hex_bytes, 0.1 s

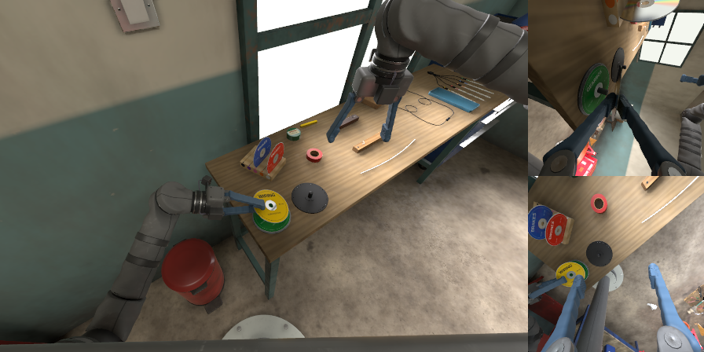R 238 356 429, 0 100 0, 100 0 2, 124. L -12 558 346, 93 34 14, 34 -94 5, 0. Camera 622, 0 77 64, 100 0 0

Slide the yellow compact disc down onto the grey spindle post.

8008008008008008000007E57D381B800800800FF2
